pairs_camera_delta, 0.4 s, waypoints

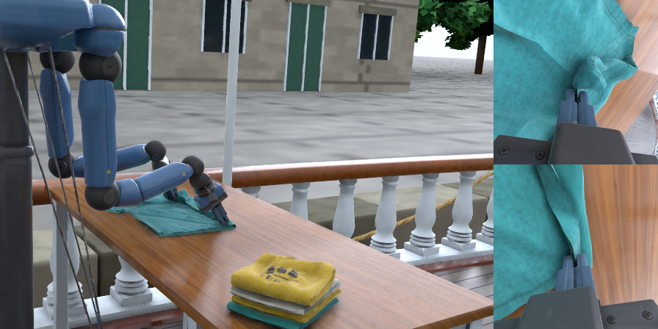R -77 186 2029, 43 80 42, 77 -57 29, 5. L -273 116 2264, 20 74 65, 44 -66 61, 5. Base. Camera 612, 6 -98 -20

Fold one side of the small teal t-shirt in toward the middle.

R: position x=-2 y=+4 z=+0 rotation rx=+1.1 ry=+0.0 rz=-1.5 grip=+2 | L: position x=-4 y=+10 z=-1 rotation rx=+1.3 ry=-2.6 rz=-1.9 grip=+2 | base forward=+0 left=+0 turn_left=+0.0
